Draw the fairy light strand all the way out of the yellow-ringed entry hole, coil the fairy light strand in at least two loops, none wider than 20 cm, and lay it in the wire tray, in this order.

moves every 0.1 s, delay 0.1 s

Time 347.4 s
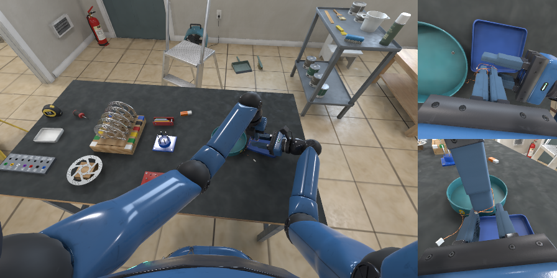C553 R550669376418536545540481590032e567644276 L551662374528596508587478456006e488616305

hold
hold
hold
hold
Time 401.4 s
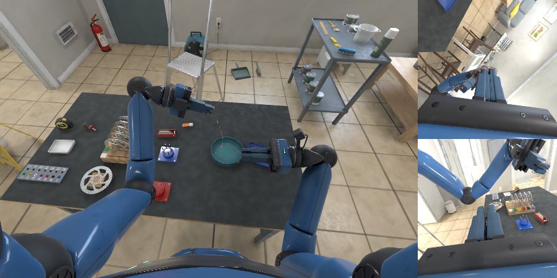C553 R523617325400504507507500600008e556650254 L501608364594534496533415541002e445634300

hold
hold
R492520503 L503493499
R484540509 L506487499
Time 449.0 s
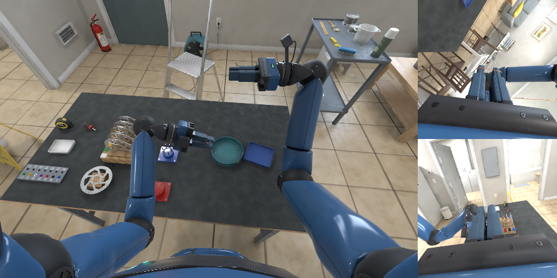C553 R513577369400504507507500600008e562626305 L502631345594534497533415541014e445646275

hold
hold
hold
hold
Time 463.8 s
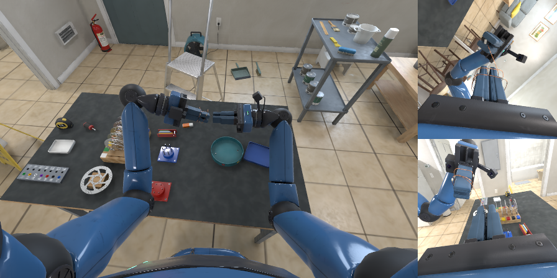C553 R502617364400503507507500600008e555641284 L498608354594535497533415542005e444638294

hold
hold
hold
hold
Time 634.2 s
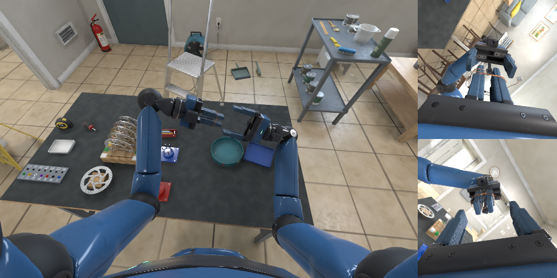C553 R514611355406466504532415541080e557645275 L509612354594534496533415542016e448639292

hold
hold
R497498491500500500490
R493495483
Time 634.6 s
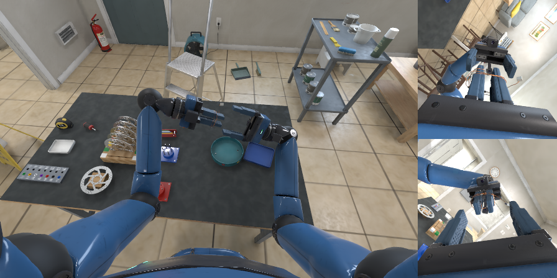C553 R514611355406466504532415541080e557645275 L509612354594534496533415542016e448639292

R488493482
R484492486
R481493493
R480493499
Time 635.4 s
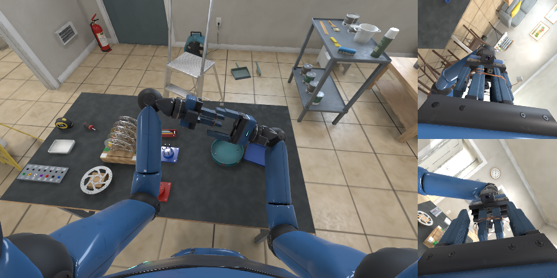C553 R499606349406466504532415541070e553647269 L509612354594534496533415542016e448639292

R499503509
R500503509
R499504509
R499504508
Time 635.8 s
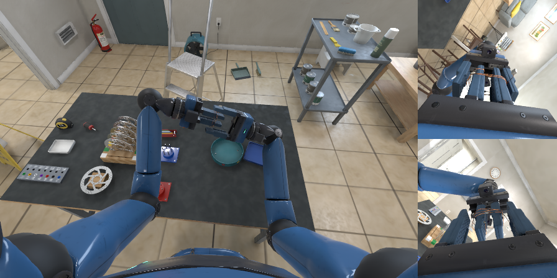C553 R499607353406466504532415541070e553646272 L509612354594534497533415542016e448639292

R499502505
hold
hold
hold
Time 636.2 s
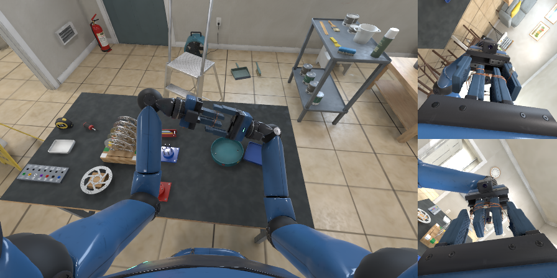C553 R499608355406466504532415541070e553645274 L509612354594534496533415542016e448639292

hold
hold
hold
hold
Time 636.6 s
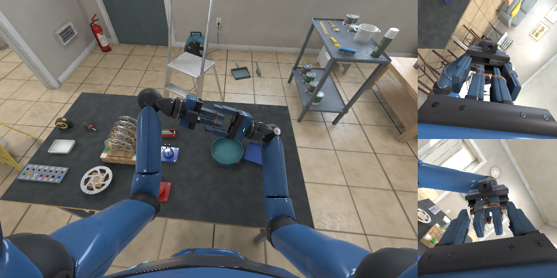C553 R498608355406466504532415541070e553645274 L509612354594534496533415542016e448639292

hold
hold
hold
hold
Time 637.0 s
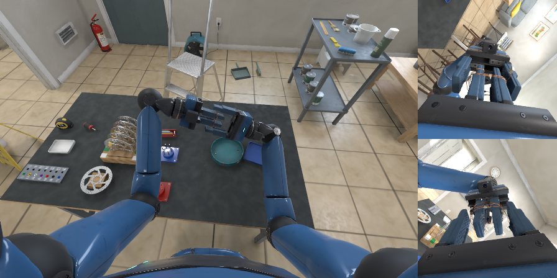C553 R499608355406466504532415541070e553645274 L509612354594534496533415542016e448639292

hold
hold
hold
hold
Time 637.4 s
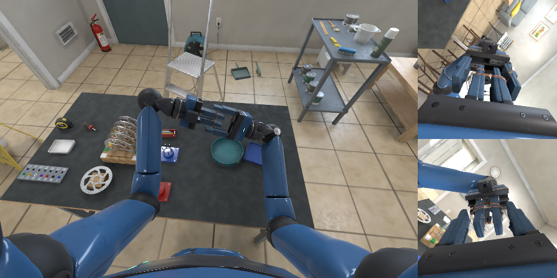C553 R499608355406466504532415541070e553645274 L509612354594534496533415542016e448639292

hold
hold
hold
hold
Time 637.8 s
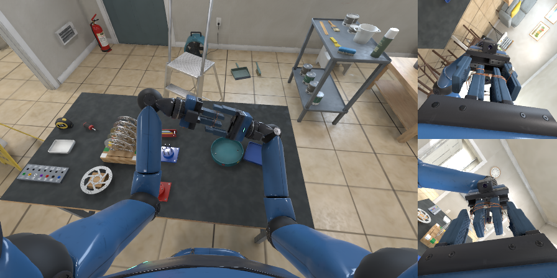C553 R499608355406466504532415541070e553645274 L509612354594534496533415542016e448639292

hold
hold
hold
hold
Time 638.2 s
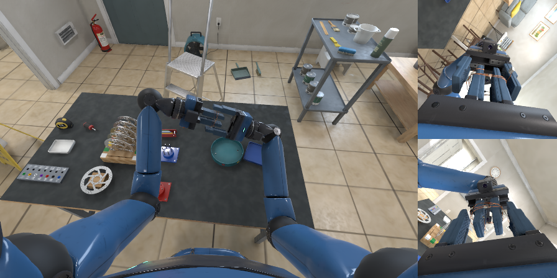C553 R499608355406466504532415541070e553645274 L509612354594534496533415542016e448639292

hold
hold
hold
hold
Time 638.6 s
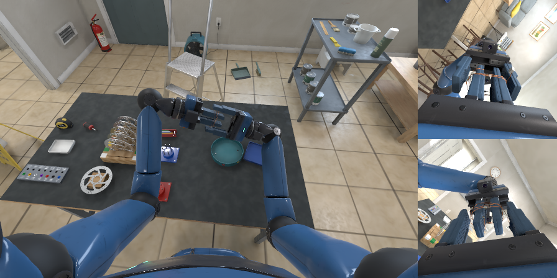C553 R499608355406466504532415541070e553645274 L509612354594534496533415542016e448639292

hold
hold
hold
hold
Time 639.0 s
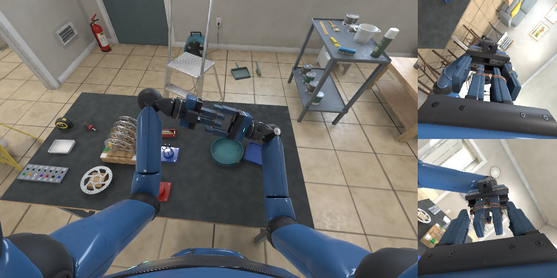C553 R499608355406466504532415541070e553645274 L509612354594534496533415542016e448639292

hold
hold
hold
hold
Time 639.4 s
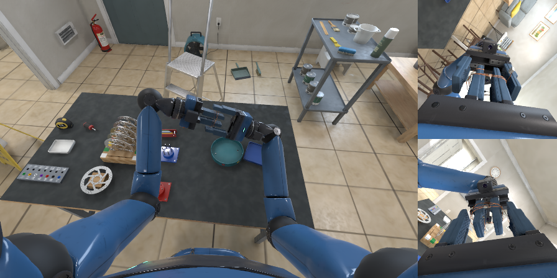C553 R499608355406466504532415541070e553645274 L509612354594534496533415542016e448639292

hold
hold
hold
hold
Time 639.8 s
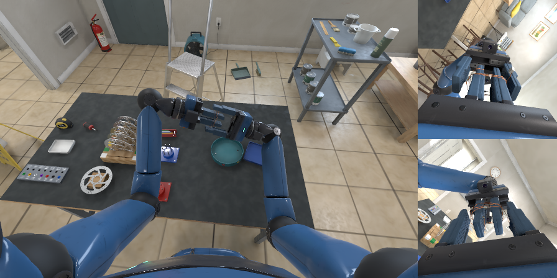C553 R499608355406466504532415541070e553645274 L509612354594534496533415542016e448639292

hold
hold
hold
hold
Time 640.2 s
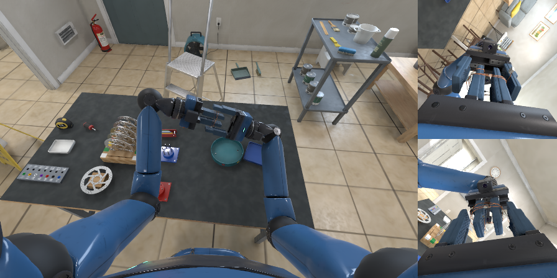C553 R499608355406466504532415541070e553645274 L509612354594534496533415542016e448639292

R500500500500500500497
R500499500
R500499500500500500496
hold
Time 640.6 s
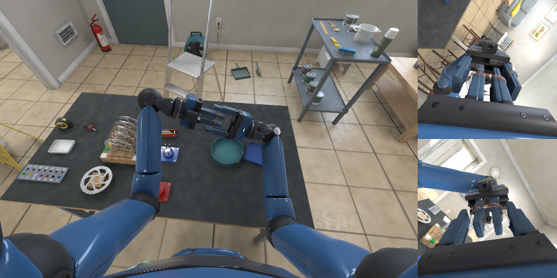C553 R499608355406466504532415541070e553645274 L509612354594534496533415542016e448639292

hold
R500499500500500500497
hold
R500500500500500500497
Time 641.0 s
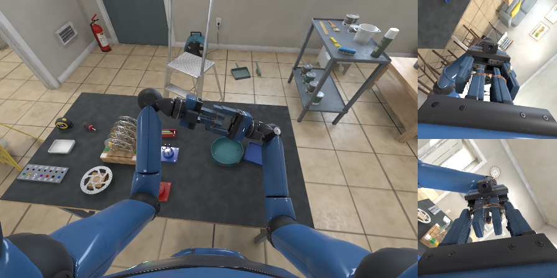C553 R499608355406466504532415541063e553645275 L509612354594534496533415542016e448639292

hold
R500500499500500500497
hold
R500499500500500500497
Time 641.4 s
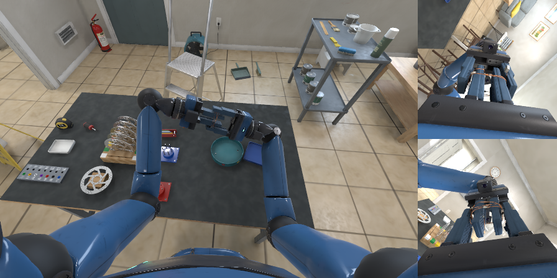C553 R499608355406466504532415541057e553645274 L509612354594534496533415542016e448639292

hold
R500500500500500500497
hold
R500500500500500500497 L500500500500500500492
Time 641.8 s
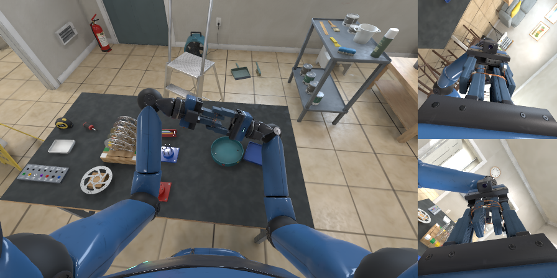C553 R499608355406466504532415541052e553645275 L509612354594534496533415542015e448639292

hold
hold
hold
R500499499500500500497
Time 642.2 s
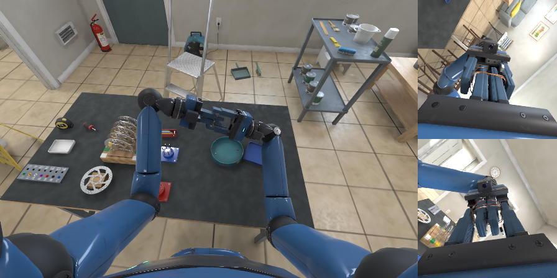C553 R499608355406466504532415541050e553645275 L509612354594534496533415542005e448639292

R500499499500500500496 L500499499500500500504
hold
hold
hold
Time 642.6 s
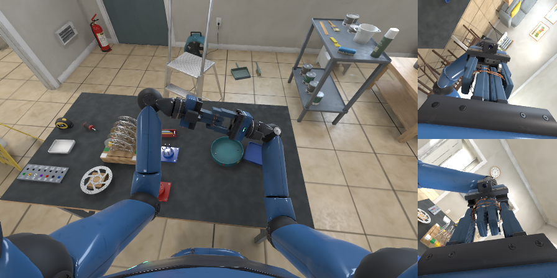C553 R499608355406466504532415541046e553645274 L509611354594534496533415542005e448639292

hold
R500500500 L500500500
hold
hold
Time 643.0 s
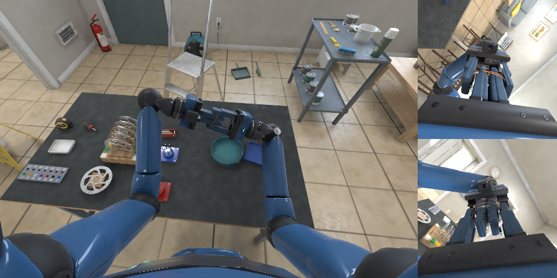C553 R499608355406466504532415541047e553645274 L509612354594534496533415542008e448639292

hold
hold
hold
hold
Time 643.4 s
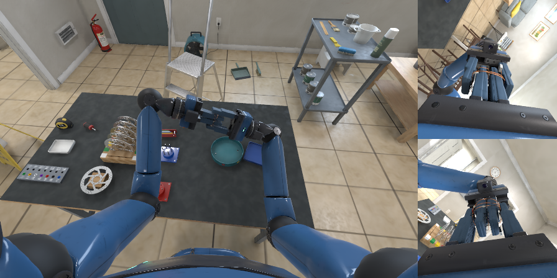C553 R499608355406466504532415541047e553645274 L509612354594534496533415542008e448639292

hold
hold
hold
hold
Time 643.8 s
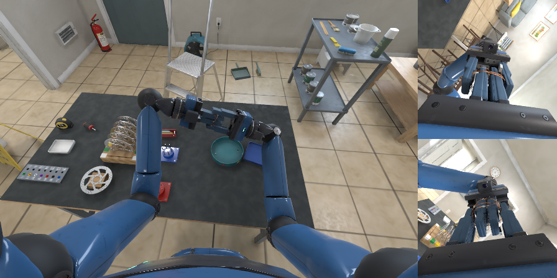C553 R499608355406466504532415541047e553645274 L509612354594534496533415542008e448639292

hold
hold
hold
hold
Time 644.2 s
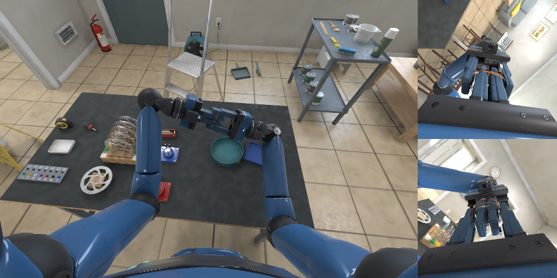C553 R499608355406466504532415541047e553645274 L509612354594534496533415542008e448639292

hold
hold
hold
hold
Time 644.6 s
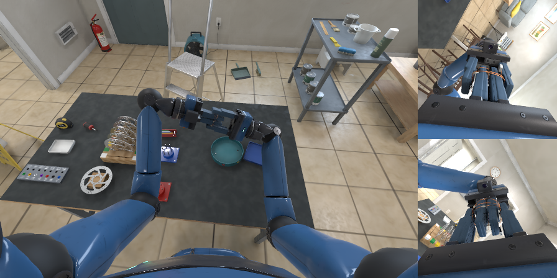C553 R499608355406466504532415541047e553645274 L509612354594534496533415542008e448639292

hold
hold
hold
hold
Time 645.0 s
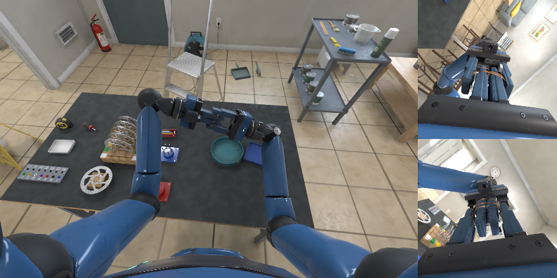C553 R499608355406466504532415541047e553645274 L509612354594534496533415542008e448639292

hold
hold
hold
hold
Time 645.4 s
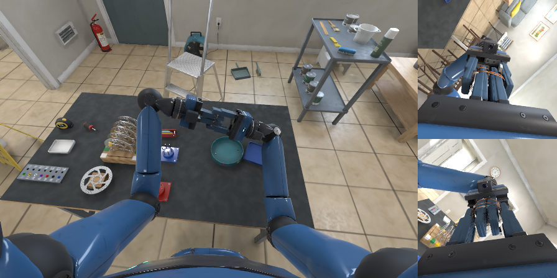C553 R499608355406466504532415541047e553645274 L509612354594534496533415542008e448639292

hold
hold
hold
hold
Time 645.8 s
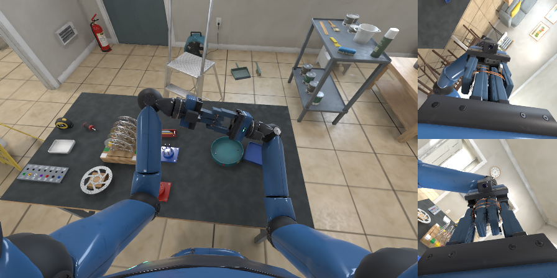C553 R499608355406466504532415541047e553645274 L509612354594534496533415542008e448639292

hold
hold
hold
hold
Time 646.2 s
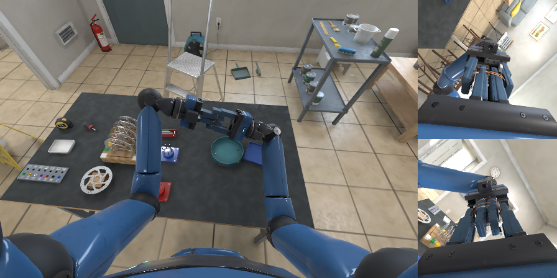C553 R499608355406466504532415541047e553645274 L509612354594534496533415542008e448639292

hold
hold
hold
hold
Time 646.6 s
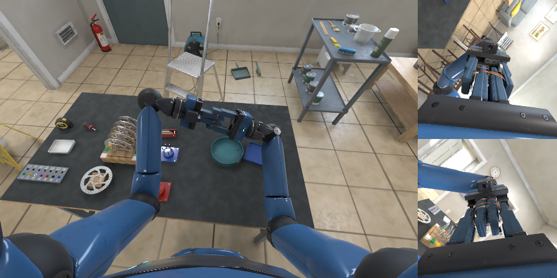C553 R499608355406466504532415541047e553645274 L509612354594534496533415542008e448639292

hold
hold
hold
hold
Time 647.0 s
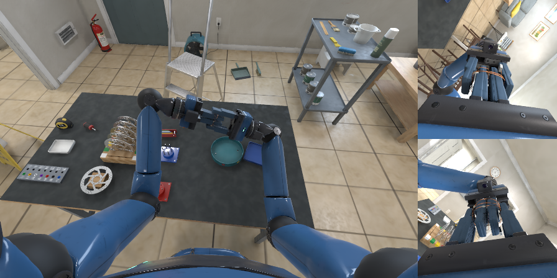C553 R499608355406466504532415541047e553645274 L509612354594534496533415542008e448639292

L499499500
L497499500
L495498500
L493497500
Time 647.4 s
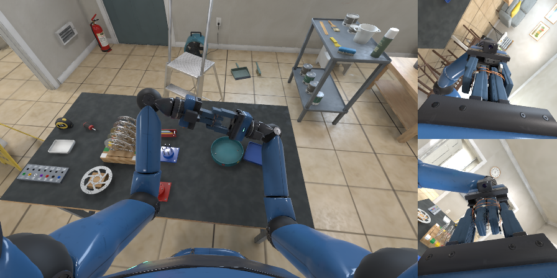C553 R499608355406466504532415541046e553645274 L509611354594534496533415542008e448638292

L492497500
L491496500
L491496500
L491496500
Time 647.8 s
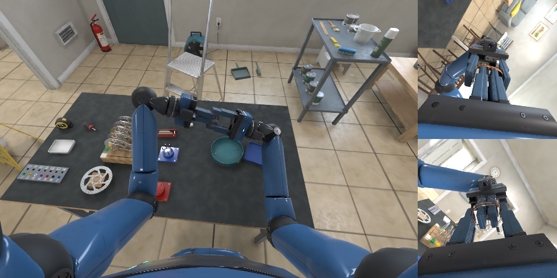C553 R499608355406466504532415541046e553645274 L505610355594534497533415542008e447638293

L490496500
L490496500
L490496500
L488495500
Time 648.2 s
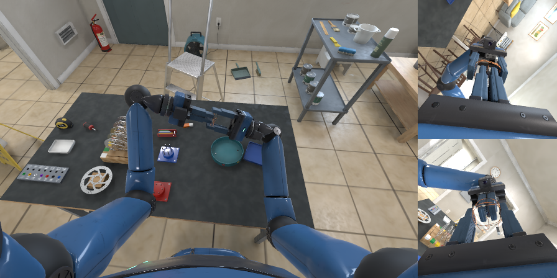C553 R499608355406466504532415541046e553645274 L501608355594534497533415542008e445638294

L488495500
L489496500
L493497500
hold
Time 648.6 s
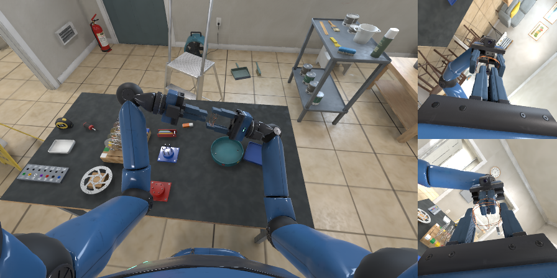C553 R499608355406466504532415541046e553645274 L496607355594534497533415542008e443637295

hold
hold
L500500500
hold
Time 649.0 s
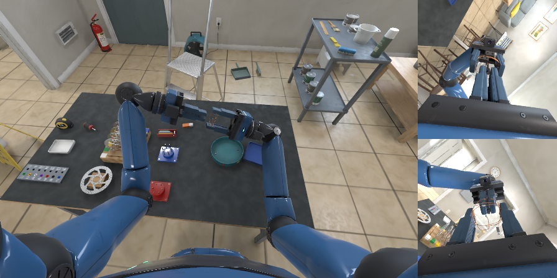C553 R499608355406466504532415541046e553645274 L495606355594534496533415542008e443637295

hold
hold
hold
hold
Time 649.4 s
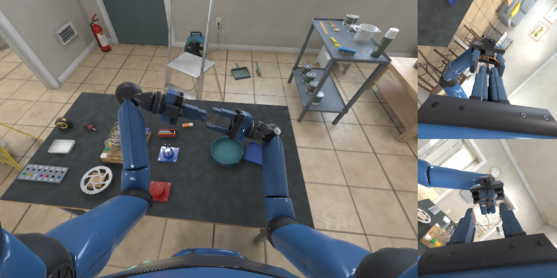C553 R499608355406466504532415541046e553645274 L495606355594534496533415542008e443637295

hold
hold
hold
hold
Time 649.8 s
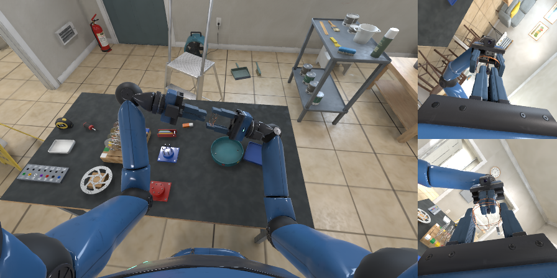C553 R499608355406466504532415541046e553645274 L495606355594534496533415542008e443637295

hold
hold
hold
hold
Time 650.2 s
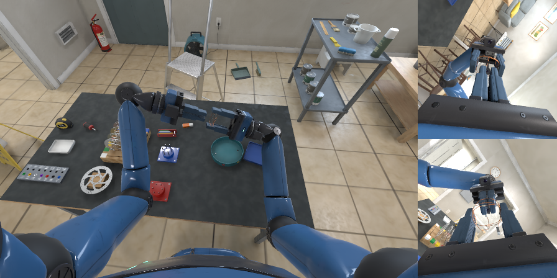C553 R499608355406466504532415541046e553645274 L495606355594534496533415542008e443637295

hold
hold
hold
hold
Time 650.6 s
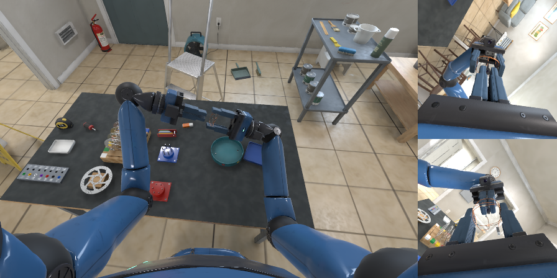C553 R499608355406466504532415541046e553645274 L495606355594534496533415542008e443637295

hold
hold
hold
hold
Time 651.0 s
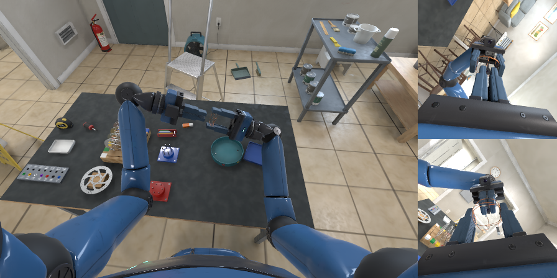C553 R499608355406466504532415541046e553645274 L495606355594534496533415542008e443637295

hold
hold
hold
hold
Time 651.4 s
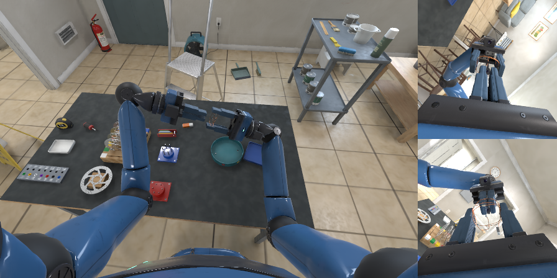C553 R499608355406466504532415541046e553645274 L495606355594534496533415542008e443637295

hold
hold
hold
hold
